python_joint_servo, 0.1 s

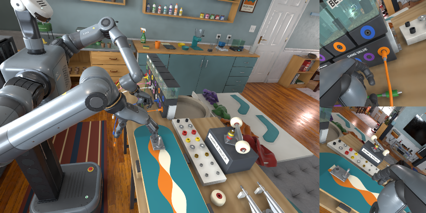R joints -22 85 49 107 -91 82 -173, 444 -421 1174, 0 0 -100, 100 0 0, 96, tips 17 -13 122, 29 106 123, 6 107 125, -18 107 121. L joints 117 35 -115 96 -102 62 -63, 549 0 968, 4 -8 -100, -90 -45 0, 8, tips 17 -29 108, 25 -63 109, 6 -44 75, -13 -40 67. Torso joints 665. Base. Camera 393 -826 1570, 24 79 -56, 97 -21 12
right.servo_j([-0.378, 1.476, 0.862, 1.860, -1.584, 1.433, -3.012])
right.gripper.move(0.096)
right.move_thumb(0.017, -0.013, 0.122)
right.move_index(0.029, 0.106, 0.123)
right.move_middle(0.006, 0.107, 0.125)
right.move_ring(-0.018, 0.107, 0.121)
left.servo_j([2.034, 0.602, -2.006, 1.675, -1.772, 1.080, -1.096])
left.gripper.move(0.008)
left.move_thumb(0.017, -0.029, 0.108)
left.move_index(0.025, -0.063, 0.109)
left.move_middle(0.006, -0.044, 0.075)
left.move_ring(-0.013, -0.040, 0.067)
torso.move(0.665)
base.move(0.000, 0.000, 0.000)

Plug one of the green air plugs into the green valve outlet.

right.servo_j([-0.378, 1.477, 0.861, 1.859, -1.583, 1.433, -3.012])
left.servo_j([2.021, 0.596, -2.003, 1.658, -1.760, 1.076, -1.114])
left.gripper.move(0.007)
left.move_thumb(0.018, -0.030, 0.108)
